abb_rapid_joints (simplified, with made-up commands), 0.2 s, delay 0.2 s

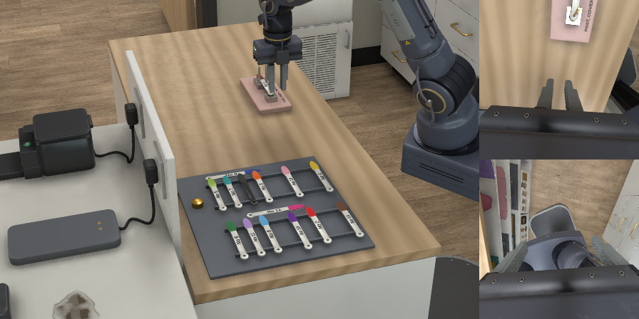R joints -30 -13 4 114 -16 90 53, 251 -170 281, 0 0 -100, -31 -95 0, 110. L joints 3 21 -5 99 -21 59 -30, 453 299 117, 0 0 -100, -54 -84 0, 18. Torso joints 495. Base. Camera -667 1671 1000, 57 -63 -53, -75 -66 -2
T_ROB_R: MoveAbsJ [-30.2,-12.8,3.5,113.8,-15.5,90.3,52.9], v10, fine, tool0;
T_ROB_R: g_MoveTo 110.0;
T_ROB_L: MoveAbsJ [2.8,21.3,-5.0,98.6,-21.2,59.0,-29.6], v10, fine, tool0;
T_ROB_L: g_MoveTo 18.3;
Set_torso [494.9];
Set_base [0.0,0.0,0.0];

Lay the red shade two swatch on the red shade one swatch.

T_ROB_L: MoveAbsJ [11.8,10.6,-8.8,110.2,-21.4,54.0,-41.4], v300, fine, tool0;
Set_base [0.0,-0.1,0.0];
